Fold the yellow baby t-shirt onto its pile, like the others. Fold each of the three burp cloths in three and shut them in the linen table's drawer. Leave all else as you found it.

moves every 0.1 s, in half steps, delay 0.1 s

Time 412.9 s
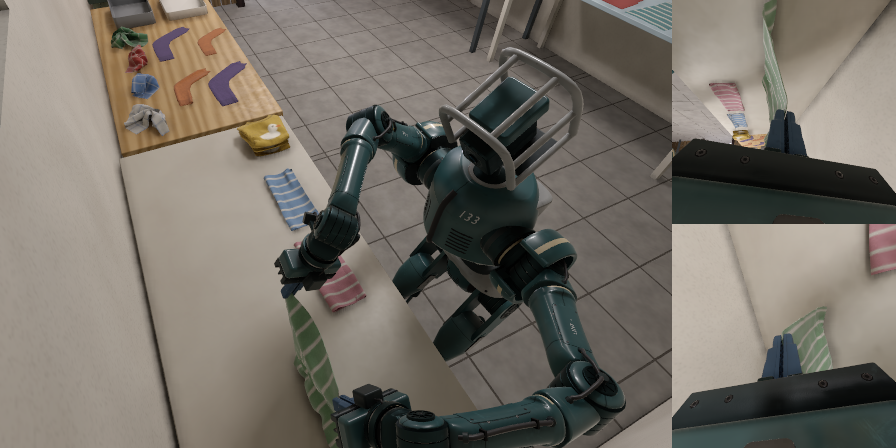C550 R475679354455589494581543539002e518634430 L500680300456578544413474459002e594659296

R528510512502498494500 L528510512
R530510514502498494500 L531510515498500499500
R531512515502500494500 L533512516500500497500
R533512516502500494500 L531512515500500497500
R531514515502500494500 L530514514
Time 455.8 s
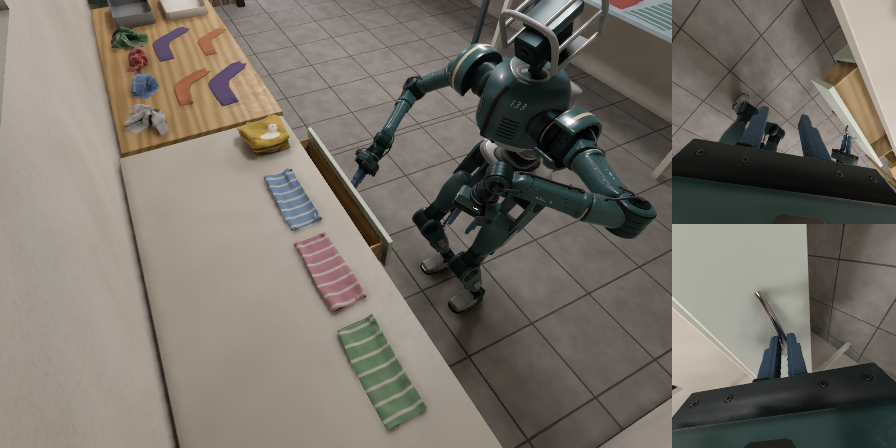C550 R520778530445548432546586523010e588732629 L589721431482598510415479549043e669673400

R533504516
R533504516
R531504515
R531504515
R531504515
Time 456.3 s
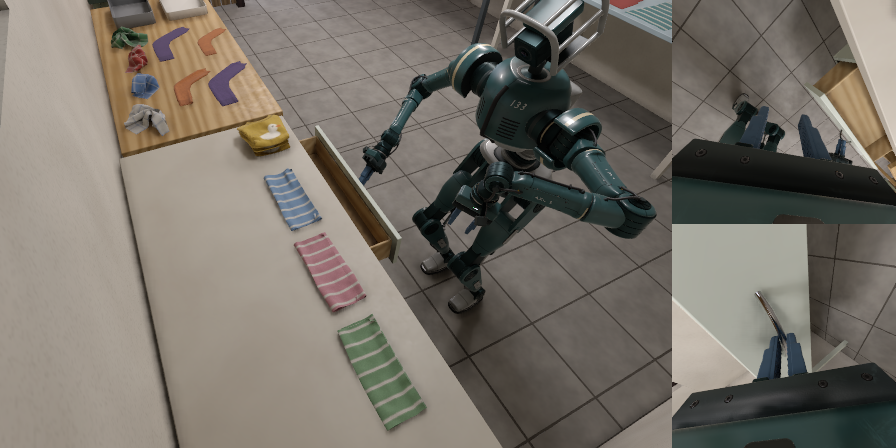C550 R528778534445548432546586523010e595733633 L589721431482598510415479549043e669673400

R531504515
R531504515
R528504515
R527504514
R527504514
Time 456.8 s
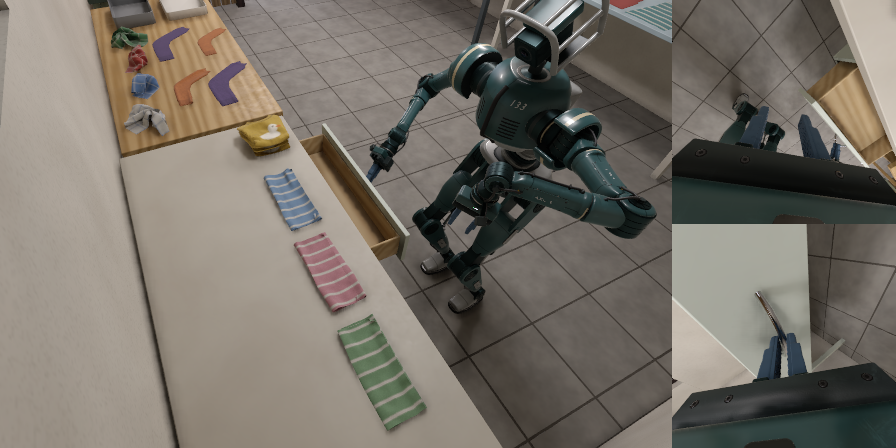C550 R535778537445548432546586523010e604734636 L589721431482598510415479549043e669673400

R527504514
R527504514
R525504513
R524504512
R522504511
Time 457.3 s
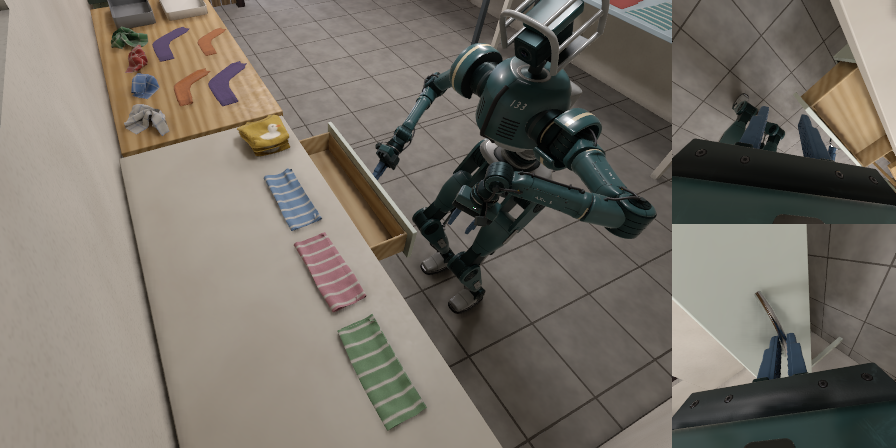C550 R541778540445548432546586523010e612734638 L589721431482598510415479549043e669673400

R519504511
R519504511
R517504510
R516504509
R510504507
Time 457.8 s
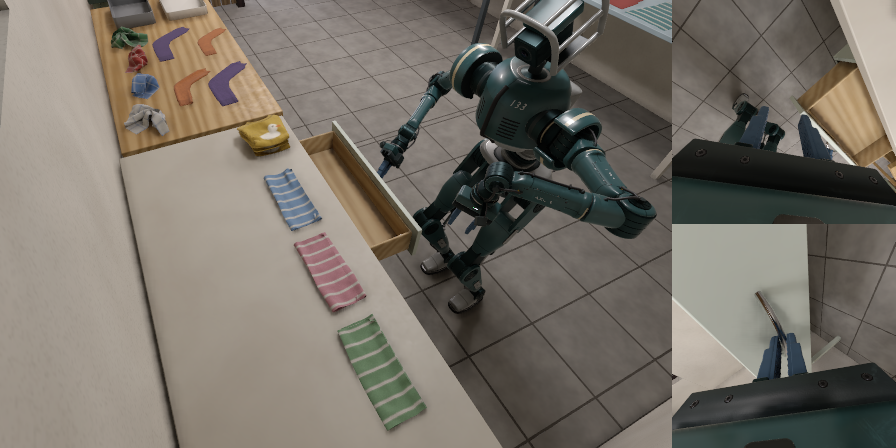C550 R545778542445548432546586523010e617733640 L589721431482598510415479549043e669673400

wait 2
R503504502
R507504505
R513504506
R514504508
R514504508
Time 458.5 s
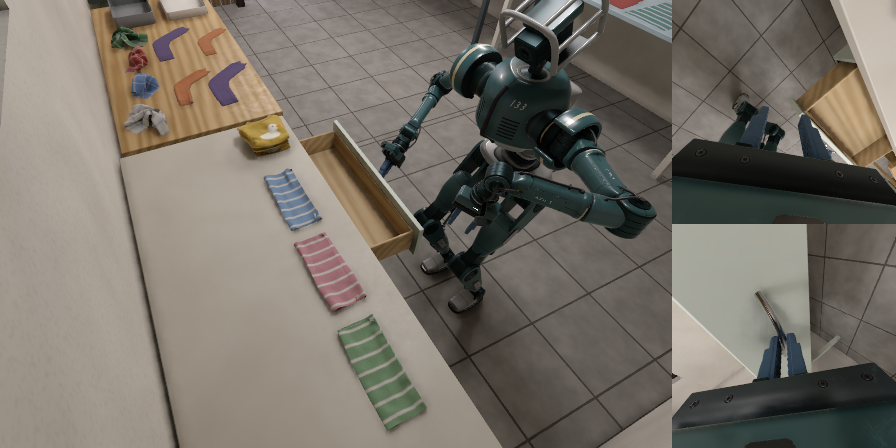C550 R547778543445548432546586523010e619733640 L589721431482598510415479549043e669673400

R513504506
R513504506
R514504508
R514504508
R514504508
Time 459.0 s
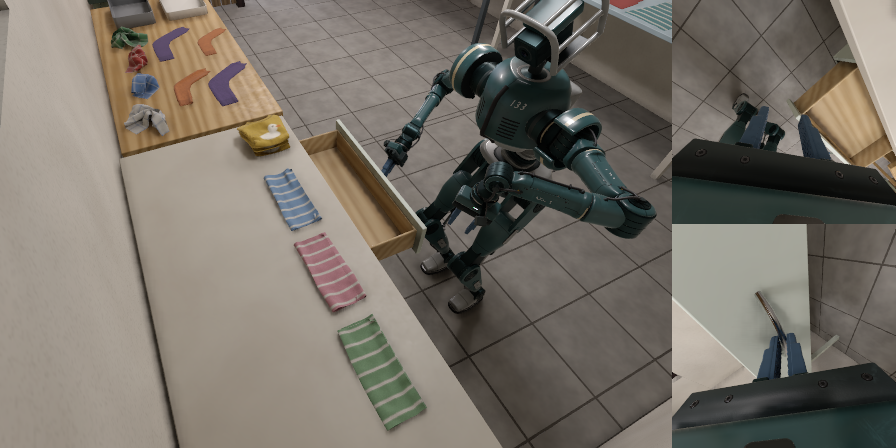C550 R550778544445548432546586523010e623732641 L589721431482598510415479549043e669673400

R514504508
R514504508
R513504506
R513504506
R514504508
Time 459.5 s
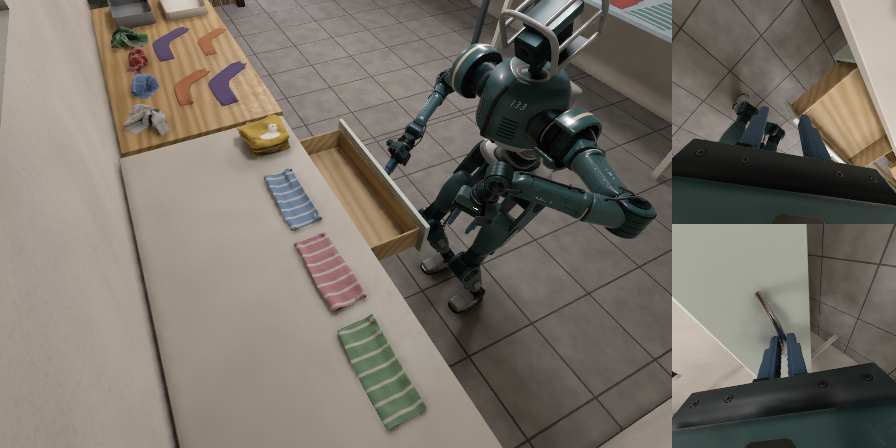C550 R553778546445548432546586523010e626731642 L589721431482598510415479549043e669673400

R514504508
R514504508
R511504508
R513504509
R513504509
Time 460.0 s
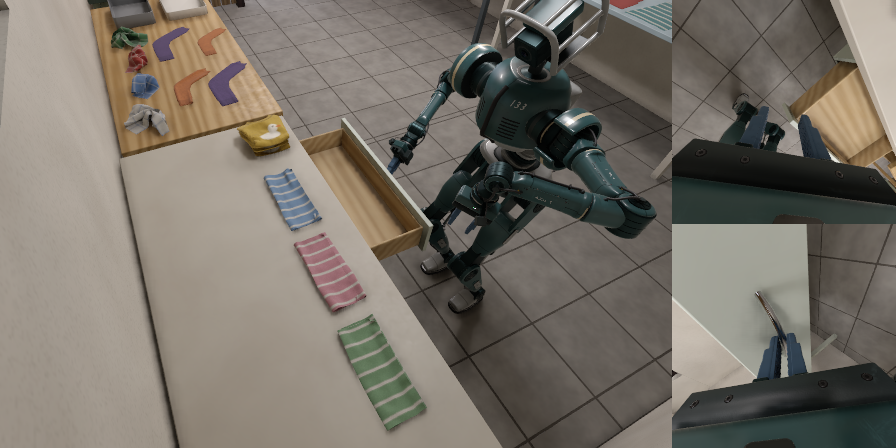C550 R556778547445548432546586523010e629730642 L589721431482598510415479549043e669673400

R514504508
R511504508
R511504508
R513504509
R514504508
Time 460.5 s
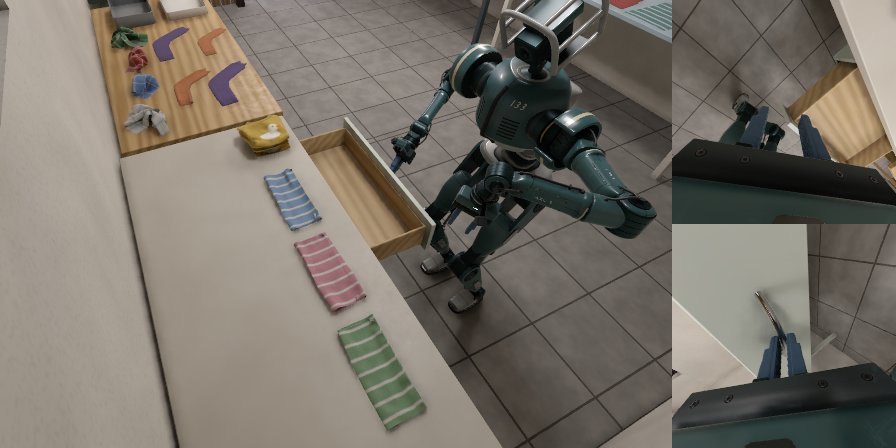C550 R558778548445548432546586523010e632728643 L589721431482598510415479549043e669673400

R513504509
R513504509
R513504509
R513504509
R513504509
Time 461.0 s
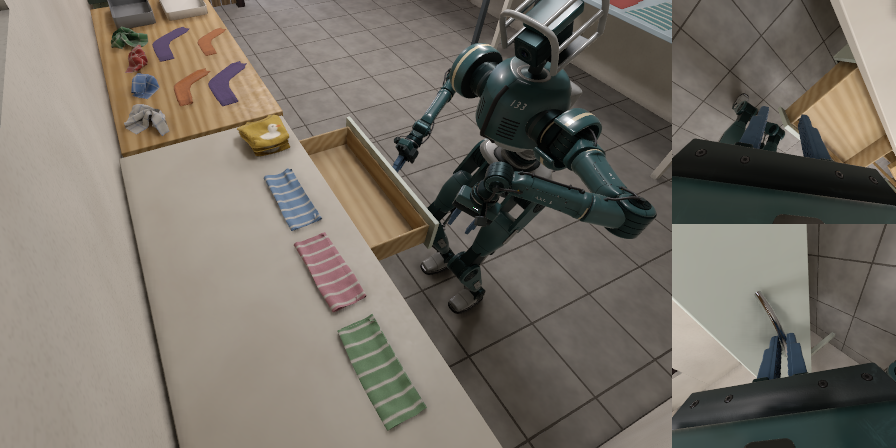C550 R561778550445548432546586523010e635727643 L589721431482598510415479549043e669673400

R511504508
R511504508
R513504509
R513504509
R513504509
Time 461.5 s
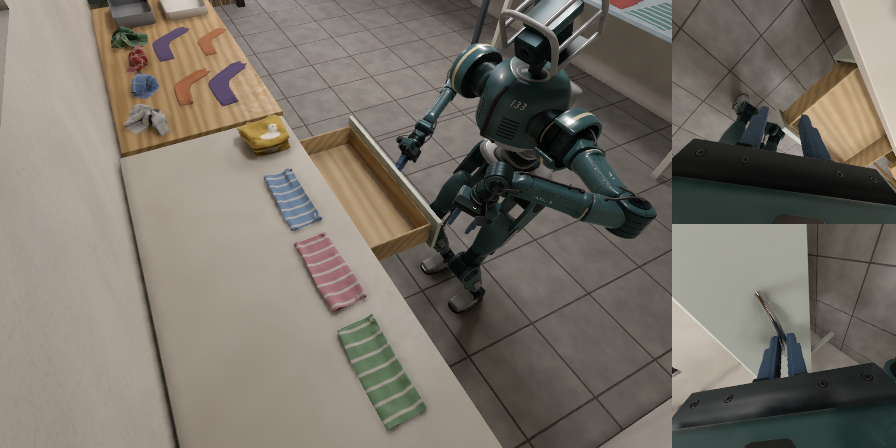C550 R564778551445548432546586523010e638725644 L589721431482598510415479549043e669673400

R511504508
hold
hold
R500500500500500500500
hold
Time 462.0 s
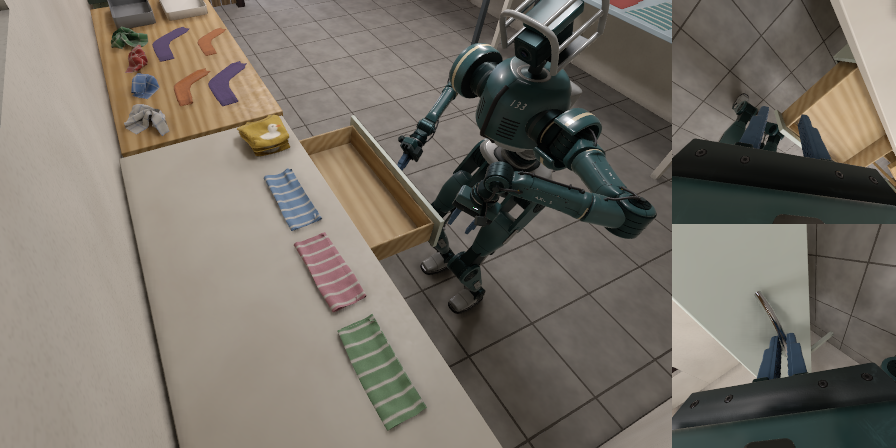C550 R566778552445548432546586523010e640724644 L589721431482598510415479549043e669673400

hold
hold
hold
R500500500498502499520
hold
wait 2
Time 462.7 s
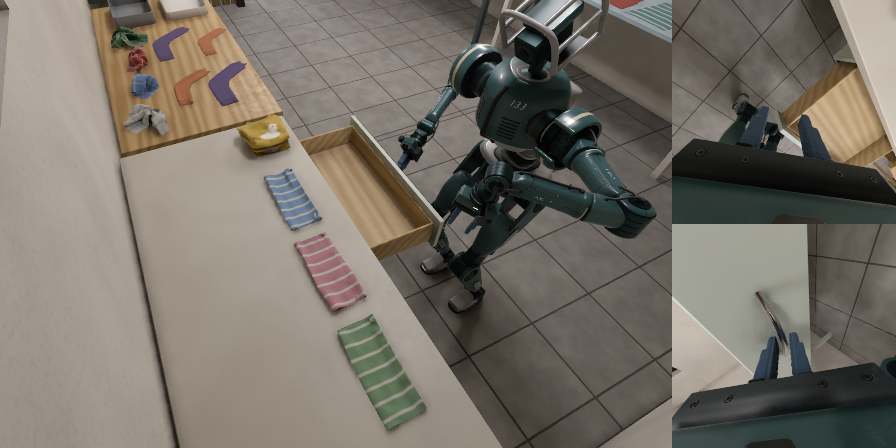C550 R566778552445548432546586523021e640724644 L589721431482598510415479549043e669673400

hold
hold
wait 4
R505498506501500498500
R517496517
R523490523500500497500
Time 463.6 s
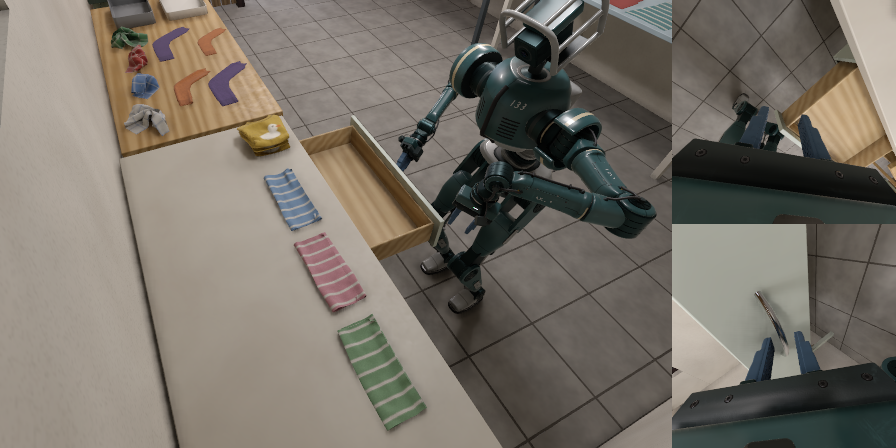C550 R566778552445548432547585523030e641724644 L589721431482598510415479549043e669673400

R521486525e525468510
R514482522e523472509
R503480520e513474509
R494474518500502503500e502474511
R488468521e496468517
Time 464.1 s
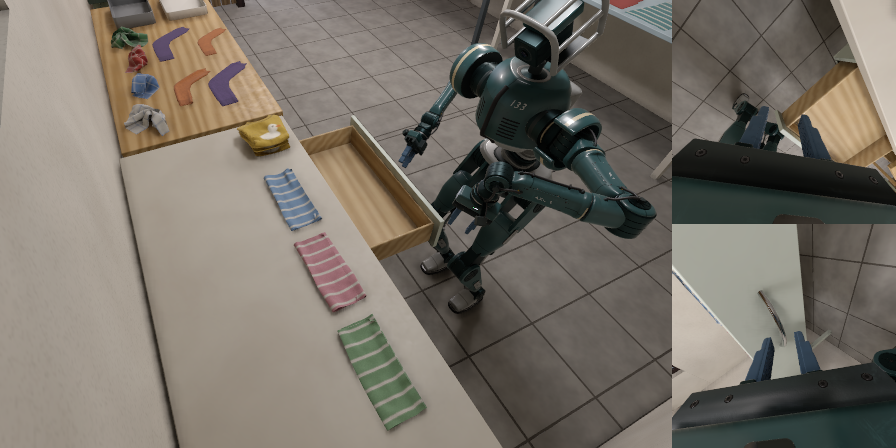C550 R571774558446549432548585523030e645716647 L589721431482598510415479549043e669673400

R488468521e501472513
R487472518e511482505
R487476518500502500500e538504485
R488476516e561520470
R491466513498500503500e552516471 L495502504
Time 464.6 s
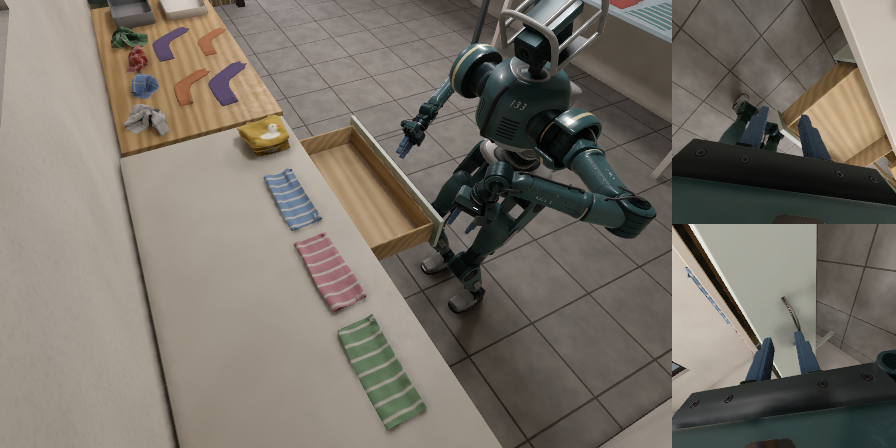C550 R567767564444549433548585522030e648711649 L589721431482598510415479549043e669673400

R489460512e533506482 L488504506
R483466507500502500500e525520479 L483504507
R476470500501504498503e520542468 L481504509
R464472492504504498500e507568456 L481504509
R454472485e480576459 L479504509
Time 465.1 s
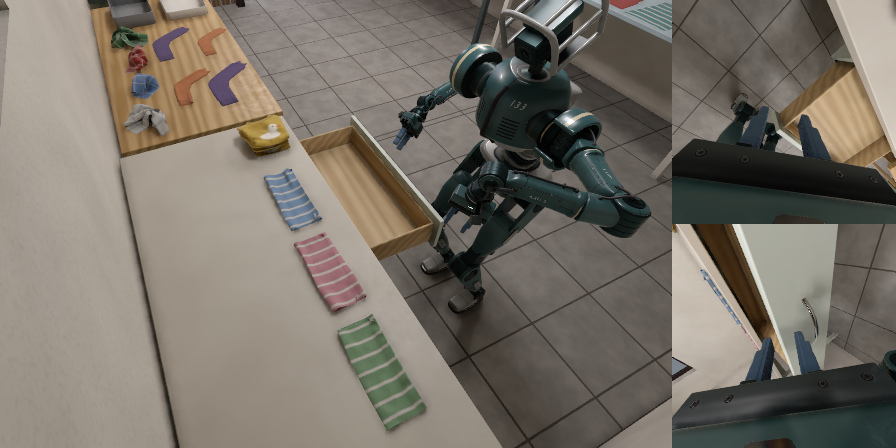C550 R563758566443548433547586522030e658717641 L585722432482598510415479549043e665673400

R445474481502504497500 L476504510498502499500
R442478478503504495500 L476504510
R443480477505502496500 L476504510
R447484475507500497503 L476506510
R451484473512494496500 L475506511
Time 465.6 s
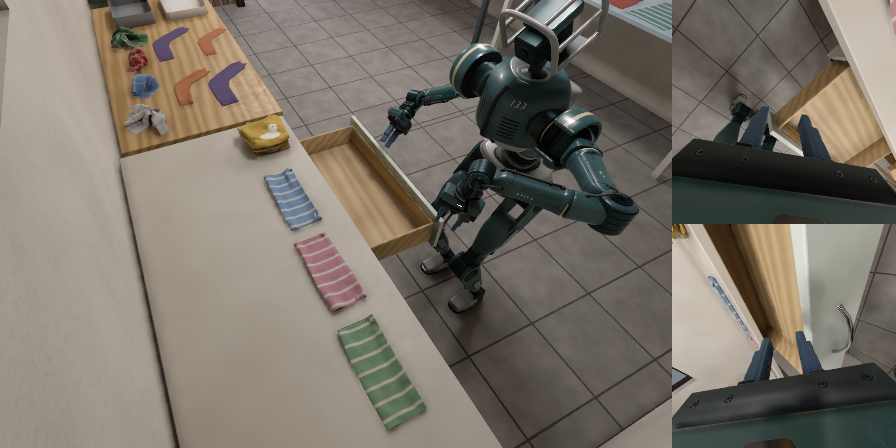C550 R549751561443552436550583524033e644734634 L579723435483598510416480550043e658672401

R455486470516490494500 L472506512
R455488466516488494500 L471506514
R459490461516488494500 L471506514500500497500
R460490459516488494500 L471506514
R458490458516490494503 L469508512500502500500
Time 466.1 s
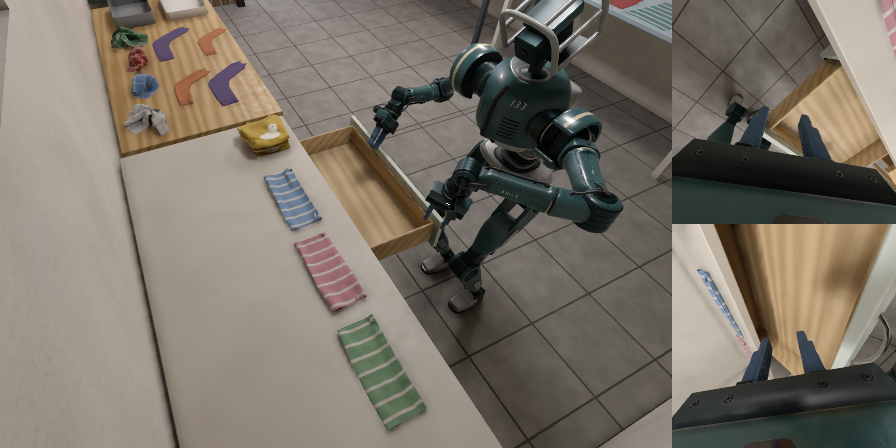C550 R537748552451563440551577539036e615738634 L572725438484598509415481550043e650671403

R460490457516490494500 L469508512
R462492456517488493500e404494456 L469506512
R465492456517488493500e412496448 L468506514498500499500
R466490454516488494500e420494443 L468506514
R467490457516488494500e430490443 L468508514
